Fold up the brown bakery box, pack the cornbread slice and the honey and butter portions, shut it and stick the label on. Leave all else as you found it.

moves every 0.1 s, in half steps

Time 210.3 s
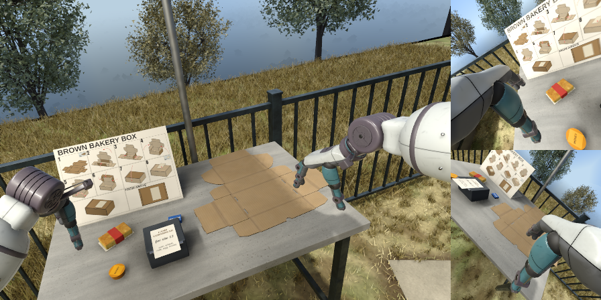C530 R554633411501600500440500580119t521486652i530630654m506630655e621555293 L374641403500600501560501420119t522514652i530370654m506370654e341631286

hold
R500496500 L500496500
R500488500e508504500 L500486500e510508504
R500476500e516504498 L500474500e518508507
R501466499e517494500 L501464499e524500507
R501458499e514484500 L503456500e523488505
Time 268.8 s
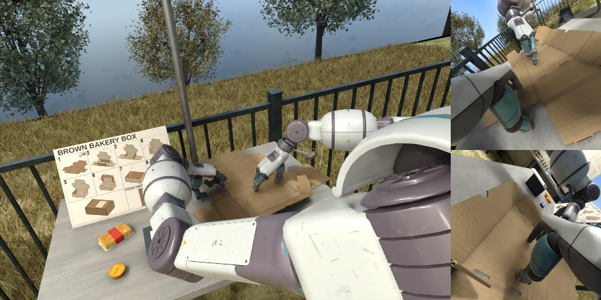C530 R526676481488596524411500455054t518506652i520607654m509554591e658610446 L470678477513599507412515455023t524472633i525412635m508446593e463622359

L514520514
L517508517
L516508515
L509506511
L503506508
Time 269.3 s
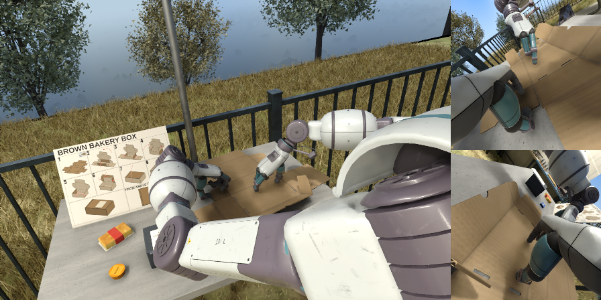C530 R526676481488596524411500455054t518506652i520607654m509554591e658610446 L473679479512599507412514455023t524472633i525412635m508446593e465623361

hold
hold
L504504510
L509498511
L510492510
L506488508
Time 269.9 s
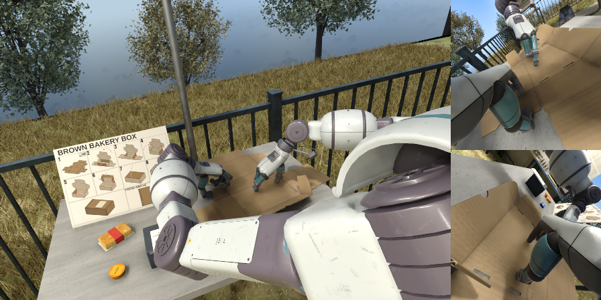C530 R526676481488596524411500455054t518506652i520607654m509554591e658610446 L475677480512599507412514455023t524472633i525412635m508446593e465623361

L504480510500500497500
L507472513501500493500
L510470513504500490500
L514474514504500487500
L520478517503500489500
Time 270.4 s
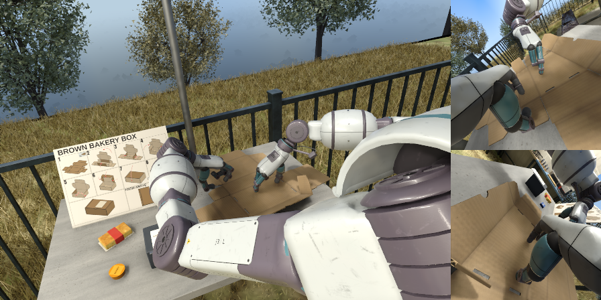C530 R526676481488596524411500455054t518506652i520607654m509554591e658610446 L478670482516598509412519455023t524472633i525412635m508446593e465623361

L517480517503500491500e500496503
L493484504503500491500
L463492489504500490500
L449520481503500491500
L455550484503500494500
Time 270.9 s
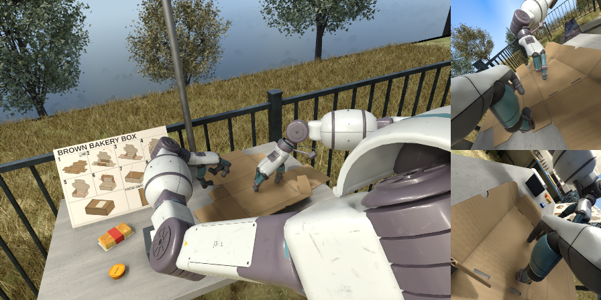C530 R526676481488596524411500455054t518507652i520607654m509554591e658610446 L477664481524596513414527456023t524472633i525412635m508446593e463622359

L474570495
L492574503
L500552508
hold
hold
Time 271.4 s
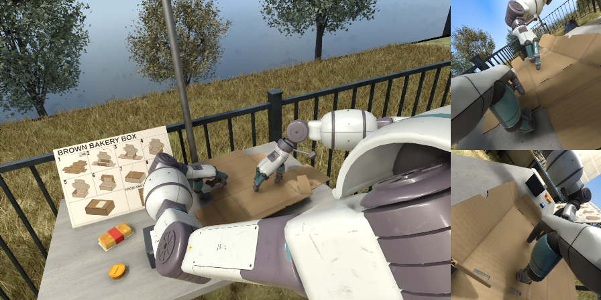C530 R526676481488596524411500455054t518506652i520607654m509554591e658610446 L473677479526596514415529457023t524472633i525412635m508446593e466625359

hold
L509510511497500503500
L521512518
L531514522497502503500
L529512519
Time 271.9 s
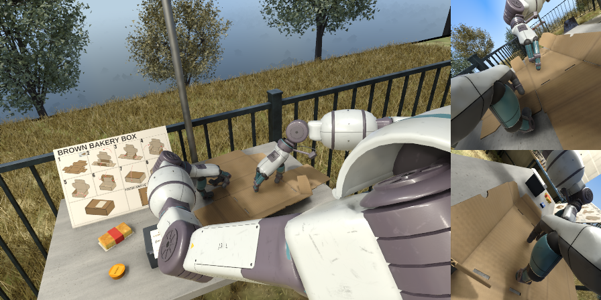C530 R526676481488596524411500455054t518506652i520607654m509554591e658610446 L476677481524596513414528456023t524472633i525412635m508446593e468626361

L521490518503500491500
L516466515510498479500
L517454517514500472500e503506497
L527460521512500473500
L540472528507500482500
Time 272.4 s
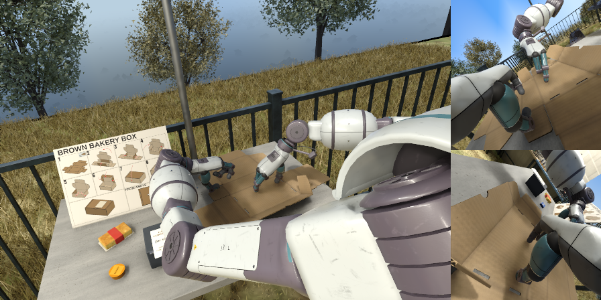C530 R526676481488596524411500455054t518506652i520607654m509554591e658610446 L483668484538590520419543459023t524472633i525412635m508446593e469627361

L553486532500500494500
L558506535494500509500
L557524536489500520500
L551540533486500526500
L540546528488500527500
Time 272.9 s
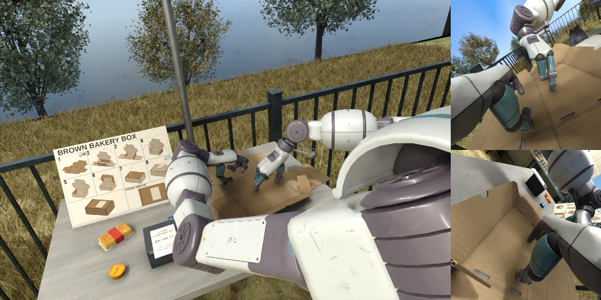C530 R526676481488596524411500455054t518506652i520607654m509554591e658610446 L497669491531594516416534458023t524472633i525412635m508446593e474627367

L523536517492500517500
L507520510
L496508507
hold
L496502504
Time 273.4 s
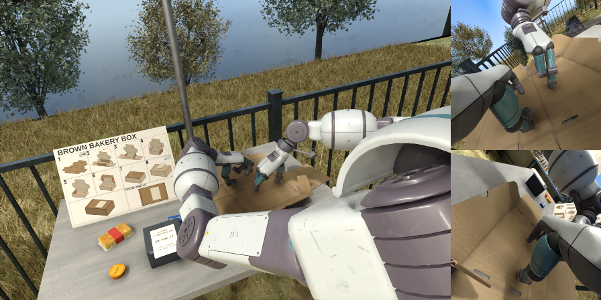C530 R526676481488596524411500455054t518506652i520607654m509554591e658610446 L500673493523596512414526456023t524472633i525412635m508446593e476626369

L489482503
L476464496
L453470485497500503500e464482482
L432492473494500506500
L418504467494500509500
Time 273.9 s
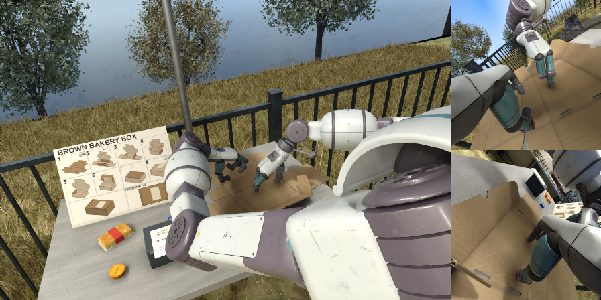C530 R526676481488596524411500455054t518506652i520607654m509554591e658610446 L492667489521597511413524456023t524472633i525412635m508446593e470623366

L418506467494500509500
L419508466494500509500
L422514468494500509500
L436536477493500507500
L456558485494500506500
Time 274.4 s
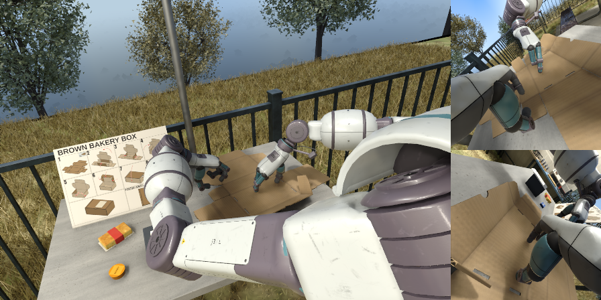C530 R526676481488596524411500455054t518506652i520607654m509554591e658610446 L474667479514599508412516455023t524472633i525412635m508446593e462621359

L477562495
L489548503
L496538507
L501536507
L507528510
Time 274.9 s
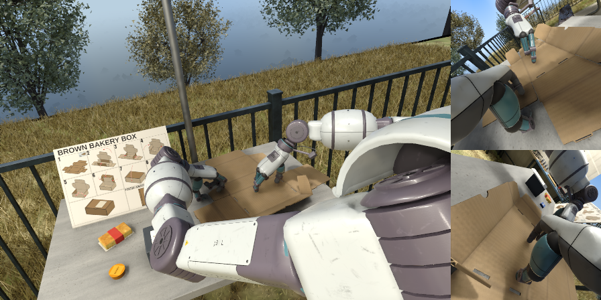C530 R526676481488596524411500455054t518506652i520607654m509554591e658610446 L470679477512599507412514455023t524472633i525412635m508446593e464623360

L513514513e503498506
L516510515e503498506
L516508515e503500506
L511510511
L506510508
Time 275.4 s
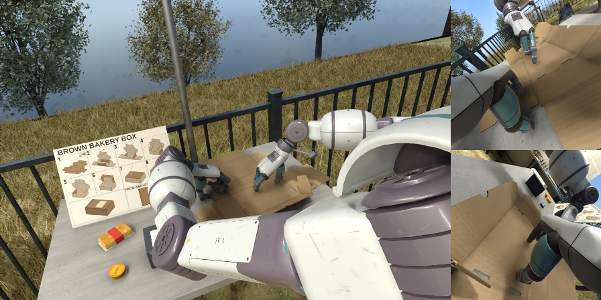C530 R526676481488596524411500455054t518506652i520607654m509554591e658610446 L473680479511599507412513455024t524473633i525412635m508446593e465623361

hold
hold
L506504508
L509496508
L509490508
L507484510t501497499
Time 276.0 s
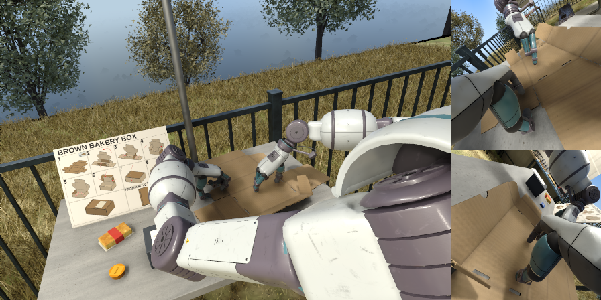C530 R526676481488596524411500455055t518506652i520607654m509554591e658610446 L473678479511599507412513455026t524475635i525412635m508446593e464623360

L511478511501500496500
L516470515503502491500t501496498
L521468515503502489500t501495497
L526470520504500487500t501494497
L530478521506500489500t501494497
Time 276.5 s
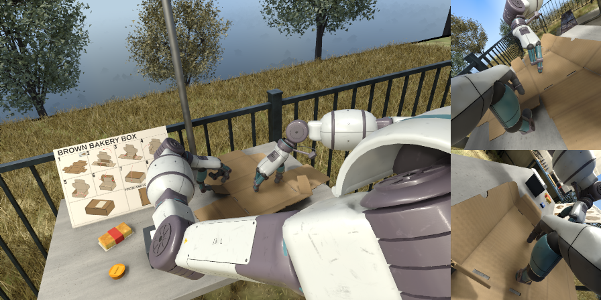C530 R526676481488596524411500455055t518506652i520606654m509554591e658610446 L476669481517598509413520455025t524474633i525412635m508446593e464622360

L529484519504500490500t501494498
L504494507504500490500
L473504493503500489500
L453526482501500490500t501498501
L453546485t500502502
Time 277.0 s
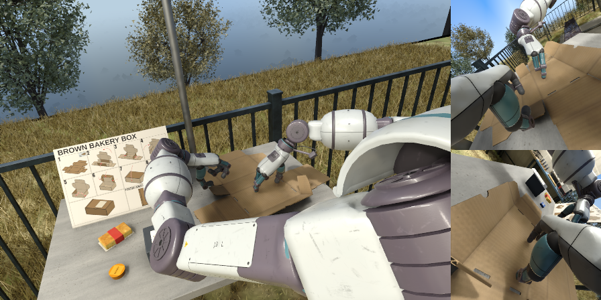C530 R526676481488596524411500455054t518507652i520608654m509554591e658610446 L475666480525596513414528457020t525469631i525412635m508446593e463623359

L473568493500500497500t499503502
L493572504
L501552507
Lt500501500
hold
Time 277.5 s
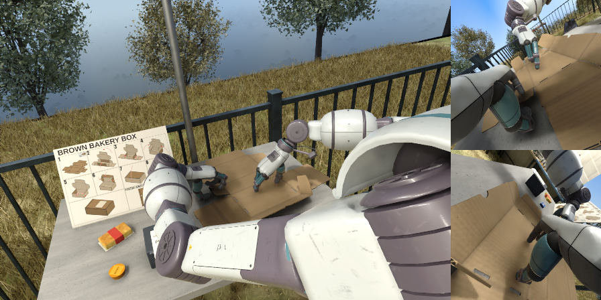C530 R526676481488596524411500455054t518507652i520607654m509554591e658610446 L472678479526596513415529457022t524471633i525412635m508446593e466625359

hold
L510512515499500501500
L524516524497500503500e507496513
L533518526497502503500
L530514524
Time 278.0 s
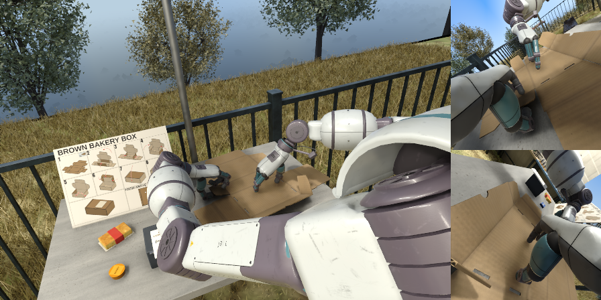C530 R526676481488596524411500455054t518506652i520607654m509554591e658610446 L475678481524596513414527457023t524472633i525412635m508446593e467624362

L524494518504500490500
L519470515510500479500
L519458515514500472500
L527458521514500472500
L541470526507500482500
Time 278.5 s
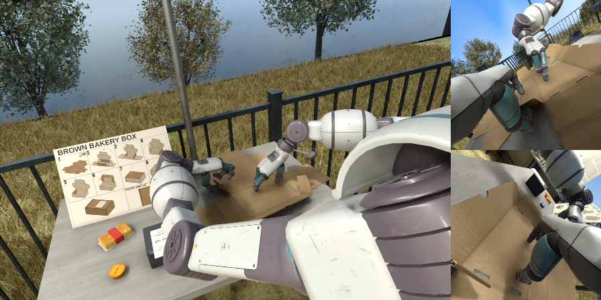C530 R526676481488596524411500455054t518506652i520607654m509554591e658610446 L483670485539590520419544460023t524472633i525412635m508446593e470627362

L551484533500500494500
L557504536493500510500
L558524535489500520500
L553540532486500526500
L541548529488500527500
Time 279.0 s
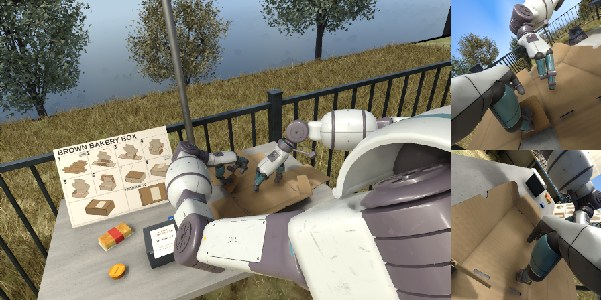C530 R526676481488596524411500455054t518506652i520607654m509554591e658610446 L497671491531594515416534458023t524472633i525412635m508446593e475627368

L524536521e507492515
L507520510497500506500
hold
hold
hold
